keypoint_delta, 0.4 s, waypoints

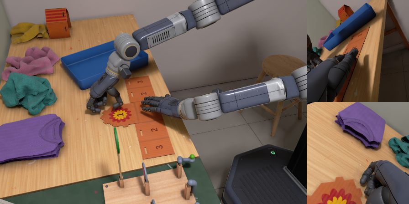R -169 674 745, 13 99 -9, -96 11 -26, 25, tips 16 19 107, 16 75 107, 6 44 74, -10 40 66, -22 39 60. L 40 704 725, -17 97 18, 67 25 -70, 28, tips 56 -104 74, 26 -141 101, 5 -154 102, -18 -145 97, -40 -121 88. Base. Camera 1401, -1 65 76, 100 2 0

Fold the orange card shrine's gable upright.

R500500500505499500496500498t500500500i500500500m500500500r500500500l500499499 L500502500504501496497499502t500500500i500497496m500500500r500500500l500498498 B500500500
